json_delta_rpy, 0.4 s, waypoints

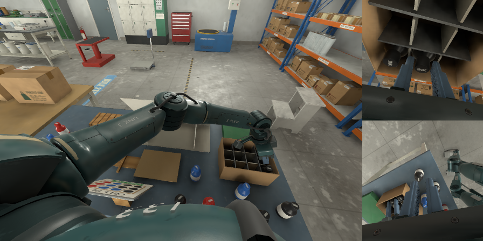R 331 -350 322, 0 0 -100, -100 0 0, 13. L 520 -168 95, 10 -44 -89, 97 23 -1, 29. Base. Head 23 43. Camera 106 32 587, 68 28 -68, 39 -92 0

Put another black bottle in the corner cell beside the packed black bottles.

{"right": {"position": {"x": -2.3, "y": 13.1, "z": -5.1}, "grip": 0.38}, "left": {"position": {"x": -0.5, "y": 0.9, "z": 9.3}, "grip": 0.24}, "base": {"forward": -0.1, "left": 0.0, "turn_left": 0.0}}
